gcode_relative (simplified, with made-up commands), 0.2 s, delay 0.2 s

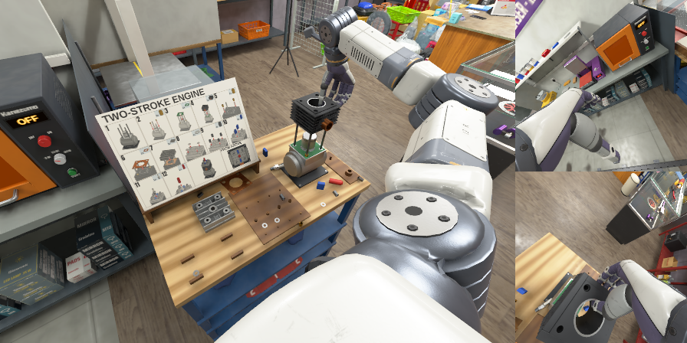R 440 -683 292, 2 33 -94, -14 -93 -33, 26, tips 15 27 124, 23 68 125, 3 68 125, -13 66 122, -28 64 110. L 396 465 516, 0 0 -100, -100 0 0, 96, tips 15 12 123, 21 -106 124, 4 -106 125, -13 -107 122, -28 -104 102. Base. Head -44 47. Camera 109 -58 686, 49 -47 -73, -70 -72 0

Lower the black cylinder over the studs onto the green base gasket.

T1 G91 G1 X0.0 Y0.0 Z-17.2 A0.0 B0.0 C0.0 S10.3
